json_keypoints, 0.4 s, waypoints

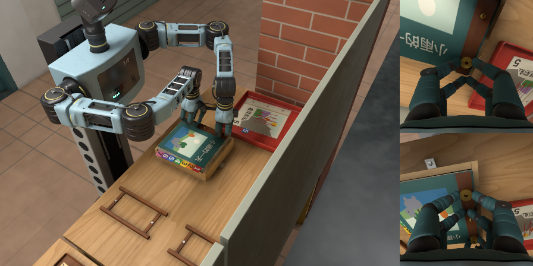R 336 126 92, 0 0 -100, 20 98 0, 17, tips 19 -17 131, 19 16 131, -19 9 129, -19 -9 129. L 475 127 93, 0 -1 -100, -26 96 -1, 15, tips 19 16 131, 19 -16 131, -19 -7 128, -19 5 127. Base. Camera 901 -709 1048, -38 59 -71, 86 50 -5
{"right": {"points": [336.1, 126.3, 212.1, 332.3, 107.8, 92.2, 339.7, 143.8, 92.0], "thumb": [18.8, -17.0, 131.0], "index": [18.6, 15.9, 131.2], "middle": [-18.6, 9.1, 129.1], "ring": [-18.6, -9.3, 129.1]}, "left": {"points": [475.1, 127.6, 212.6, 470.0, 143.8, 92.5, 479.2, 109.8, 92.7], "thumb": [18.9, 15.6, 130.9], "index": [18.6, -15.8, 130.9], "middle": [-18.6, -6.7, 127.6], "ring": [-18.6, 5.5, 127.5]}, "base": [0.0, 0.0, 0.000]}

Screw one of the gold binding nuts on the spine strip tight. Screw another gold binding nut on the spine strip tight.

{"right": {"points": [325.2, 112.7, 212.4, 315.2, 108.2, 92.5, 334.0, 116.5, 92.4], "thumb": [19.0, -5.0, 126.2], "index": [18.6, -1.5, 124.1], "middle": [-18.6, 0.0, 125.1], "ring": [-18.6, -0.7, 125.2]}, "left": {"points": [470.8, 109.8, 212.9, 477.1, 117.1, 92.9, 464.1, 101.3, 93.0], "thumb": [18.9, 4.6, 126.9], "index": [18.6, 0.2, 124.2], "middle": [-18.6, -0.2, 124.8], "ring": [-18.6, -1.0, 124.6]}, "base": [0.0, -0.1, 0.000]}
